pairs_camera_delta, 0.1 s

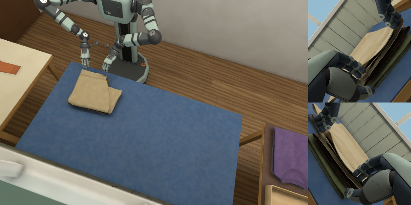R -478 -274 1314, -3 77 64, 7 64 -76, 26, tips 12 20 104, 17 59 105, 3 59 105, -11 59 102. L -348 -245 1314, -29 70 65, 39 -53 75, 27, tips 12 -20 104, 18 -59 105, 3 -59 105, -11 -59 102. Base. Camera 1175, 7 -42 -91

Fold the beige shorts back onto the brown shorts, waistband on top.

R: position x=+1 y=-10 z=+0 rotation rx=+3.8 ry=+0.5 rz=+0.3 grip=-1 thumb thumb_x=+0 thumb_y=-1 thumb_z=+0 middle middle_x=+0 middle_y=+1 middle_z=+0 ring ring_x=+0 ring_y=+0 ring_z=+0 | L: position x=+5 y=-7 z=-4 rotation rx=+3.2 ry=+1.2 rz=-0.4 grip=+1 thumb thumb_x=+0 thumb_y=+0 thumb_z=+0 middle middle_x=+0 middle_y=+0 middle_z=+0 ring ring_x=+0 ring_y=+0 ring_z=+0 | base forward=+0 left=+0 turn_left=+0.0
